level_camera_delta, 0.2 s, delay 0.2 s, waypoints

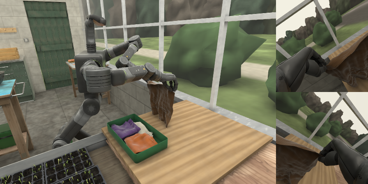R 189 347 935, 36 91 18, 83 -40 39, 0, tips 14 39 125, 21 50 126, 3 49 126, -12 47 122, -28 49 109. L 56 345 1148, 43 90 4, -83 41 -39, 0, tips 15 -34 124, 22 -48 125, 4 -46 125, -12 -47 122, -28 -49 109. Base. Camera 1379, -1 36 93, 100 4 0

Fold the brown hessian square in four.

R538525523499500502500t503520492i499488495m501493497r500500500l500501500 L537525523503500494500t502485494i498510495m500503498r500499500l500499500 B500500500
